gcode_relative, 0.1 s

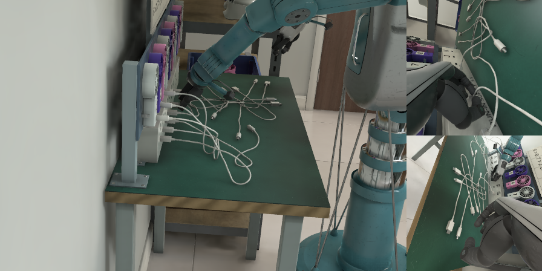R 327 -325 101, 35 -20 -92, 51 86 0, 15, tips 18 26 106, 17 68 108, 7 43 74. L 613 100 37, 54 2 -84, -4 100 -1, 0, tips 19 -37 106, 19 -57 108, 6 -43 74. Base. Camera 454 1626 605, 5 -92 -39, -99 -8 6

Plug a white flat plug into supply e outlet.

T1 G91 G1 X0.0 Y0.0 Z0.0 A0.0 B0.0 C0.0 S15.1
T2 G91 G1 X1.2 Y0.7 Z0.1 A0.0 B0.0 C0.0 S0.1
